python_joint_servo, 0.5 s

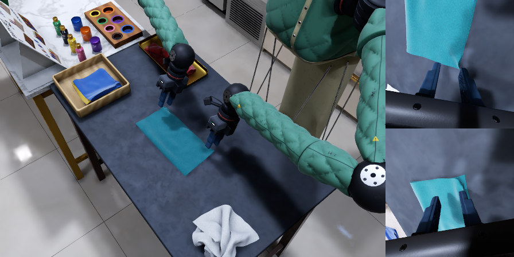R joints 62 44 -89 126 -141 82 168, 629 -94 55, 41 5 -91, -90 -11 -42, 32. L joints 81 47 -114 133 38 -78 15, 573 154 52, 42 5 -91, -90 -11 -42, 32. Torso joints 732. Base. Camera 992 712 1104, -30 -50 -81, -86 51 0
right.servo_j([1.083, 0.773, -1.545, 2.204, -2.467, 1.423, 2.927])
right.gripper.move(0.032)
left.servo_j([1.420, 0.826, -1.989, 2.329, 0.667, -1.357, 0.264])
left.gripper.move(0.032)
torso.move(0.732)
base.move(0.000, 0.000, 0.000)

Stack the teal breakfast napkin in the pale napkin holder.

right.servo_j([1.198, 0.690, -1.552, 2.142, -2.252, 1.468, 2.657])
left.servo_j([1.426, 0.855, -1.882, 2.329, 0.867, -1.381, 0.436])
